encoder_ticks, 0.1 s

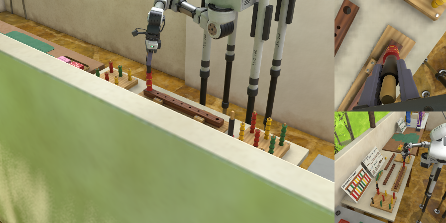R joints 102 96 -77 135 -86 93 -101, 540 -209 205, 12 -12 -99, -70 -71 0, 21. Torso joints 683. Base. Camera 1873 991 1139, -64 -52 -57, -63 78 0
3210,3143,1168,3588,1067,3102,893,21,683,0,0,2048

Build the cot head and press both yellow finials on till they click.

3211,3139,1159,3591,1057,3098,895,0,683,0,0,2048
